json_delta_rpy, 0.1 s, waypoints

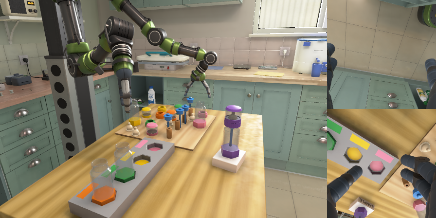R 454 -480 1048, 1 1 -100, -46 89 1, 56, tips 0 -37 145, 12 36 147, -12 36 147. L 601 220 895, 0 0 -100, -100 0 0, 126, tips 0 75 145, 12 -74 147, -12 -74 147. Base. Camera 748 -1087 1262, -26 91 -33, 96 26 -2

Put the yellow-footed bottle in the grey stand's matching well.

{"right": {"position": {"x": -22.8, "y": 64.3, "z": -8.7}, "rotation": {"roll": 0.1, "pitch": 0.5, "yaw": -2.0}, "grip": 0.45, "thumb": {"thumb_x": 0.0, "thumb_y": -0.1, "thumb_z": -0.2}, "index": {"index_x": 0.0, "index_y": 1.7, "index_z": 0.0}, "middle": {"middle_x": 0.0, "middle_y": 1.1, "middle_z": 0.0}}, "left": {"position": {"x": 0.2, "y": 0.3, "z": -0.2}, "rotation": {"roll": 0.0, "pitch": -0.1, "yaw": 0.0}}, "base": {"forward": 0.1, "left": 0.1, "turn_left": 0.0}}
